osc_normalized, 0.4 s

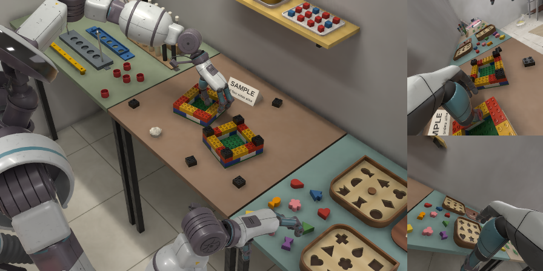R 598 -497 188, 37 -4 -93, 92 -11 38, 119, tips 21 -14 152, 30 130 154, 6 130 154. L 800 173 81, 2 -2 -100, -43 90 -3, 42, tips 21 -26 153, 30 -89 154, 6 -89 154. Base. Camera 94 -1107 1281, 34 65 -68, 89 -46 -1

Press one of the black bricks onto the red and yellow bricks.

[0.000, 0.000, 0.000, 0.000, 0.000, 0.000, -1.00, 0.000, 0.000, 0.000, 0.000, 0.000, 0.000, 0.000, 0.000, 0.000, -0.142, -0.567, 0.074, 0.033, 0.004, -0.100, 0.31, 0.000, 0.000, 0.000, 0.000, 0.000, 0.000, 0.000, 0.000, 0.000, 0.000, 0.000, 0.000]
